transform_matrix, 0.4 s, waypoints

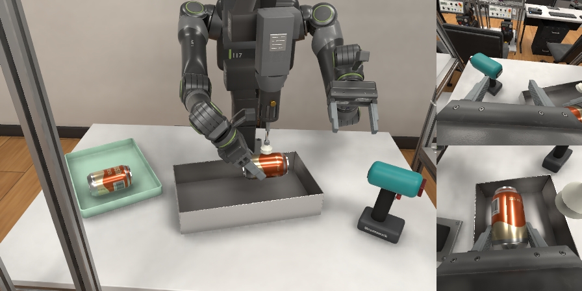R 667 11 84, -15 62 -77, 97 23 0, 63. L 689 235 226, 85 0 -53, 0 -100 1, 80. Camera 1482 -18 657, -85 -8 -53, -8 100 -1
right matrix: -0.177 0.973 -0.146 0.667 0.748 0.229 0.622 0.011 0.639 0.001 -0.769 0.084; gripper: 0.063
left matrix: 0.528 0.001 0.850 0.689 0.007 -1.000 -0.003 0.235 0.849 0.008 -0.528 0.226; gripper: 0.080

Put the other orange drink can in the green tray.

right matrix: -0.041 0.998 -0.040 0.652 0.764 0.058 0.642 -0.054 0.644 -0.004 -0.765 0.121; gripper: 0.058
left matrix: 0.528 0.001 0.850 0.689 0.006 -1.000 -0.003 0.236 0.850 0.007 -0.528 0.226
